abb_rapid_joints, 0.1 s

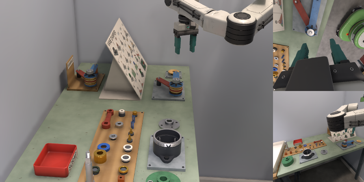R joints -80 81 85 118 -84 -99 11, 672 131 1079, 0 0 -100, -75 -66 0, 60. Torso joints 514. Base. Camera 326 1599 1603, 33 -84 -44, -93 -36 0
MoveAbsJ [-79.5,80.7,85.3,118.5,-84.1,-98.8,10.7], vmax, fine, tool0;
g_MoveTo 60.0;
Set_torso [514.3];
Set_base [0.0,0.0,0.0];

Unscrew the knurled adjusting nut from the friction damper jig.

MoveAbsJ [-80.6,79.0,90.1,116.0,-79.9,-94.5,32.3], vmax, fine, tool0;
